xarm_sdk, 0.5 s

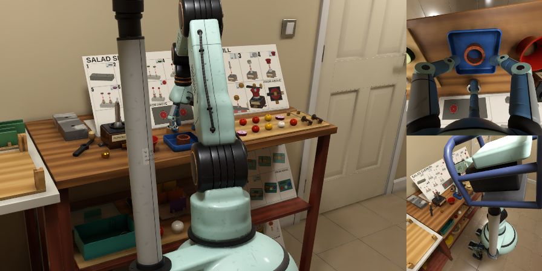R 442 -158 69, 0 -1 -100, 60 80 -1, 61, tips 0 -38 146, 33 20 146, -33 19 147. Base. Camera -824 517 600, 80 -48 -37, -50 -86 4
arm.set_servo_cartesian([442.4, -158.4, 69.3, -179.7, 0.3, 143.0])
arm.set_gripper_position(364)
arm.move_thumb(0.0, -38.4, 146.2)
arm.move_index(33.2, 19.5, 146.4)
arm.move_middle(-33.2, 19.0, 146.6)
base.move(0.0, 0.0, 0.0)

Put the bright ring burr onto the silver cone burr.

arm.set_servo_cartesian([539.5, -169.3, 73.2, -179.5, 0.3, 126.4])
arm.set_gripper_position(367)
arm.move_thumb(0.0, -38.2, 146.2)
arm.move_index(33.2, 19.4, 146.3)
arm.move_middle(-33.3, 19.6, 146.6)
